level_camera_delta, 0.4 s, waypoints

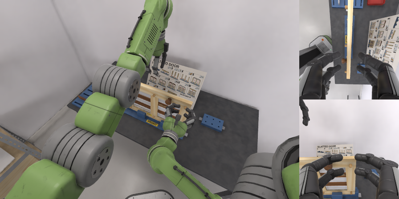R 148 522 356, 45 14 88, 89 1 -46, 24, tips 18 -20 131, 18 20 130, -18 20 130, -18 -20 131. L 29 426 524, 0 100 0, 46 0 89, 39, tips 18 28 146, 18 -27 147, -18 -27 147, -18 27 147. Base. Head -9 52. Camera 1635, 0 78 62, 100 0 0

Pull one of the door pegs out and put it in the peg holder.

R499599500500500500499t500500499i500500500m500500500r500500500 L499600499500500500501t500500500i500500500m500500500r500500500 B500500500
